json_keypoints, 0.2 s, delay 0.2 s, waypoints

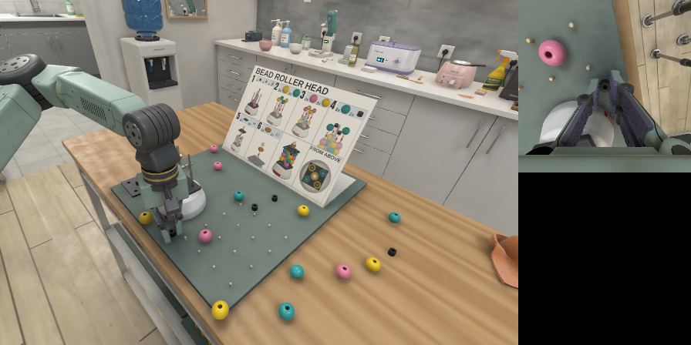R 529 -140 31, -1 0 -100, -90 44 0, 14. Base. Camera 300 -506 470, 69 44 -57, 57 -82 6
{"arm": {"points": [529.4, -140.2, 150.8, 543.8, -147.8, 30.7, 513.5, -133.0, 30.9]}, "base": [0.0, 0.0, 0.000]}

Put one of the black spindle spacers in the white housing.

{"arm": {"points": [529.4, -140.1, 160.8, 540.9, -146.4, 40.8, 516.4, -134.4, 40.9]}}
